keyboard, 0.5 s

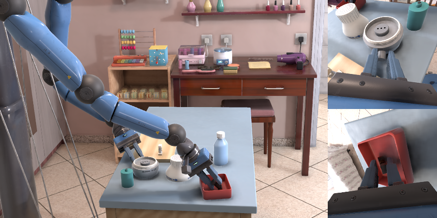R 141 796 1493, 59 81 -3, -80 59 12, 23. L -133 797 1710, 46 50 -73, -88 35 -32, 23. Base. Camera 830, -1 33 94, 100 4 0

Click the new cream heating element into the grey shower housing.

R> z5
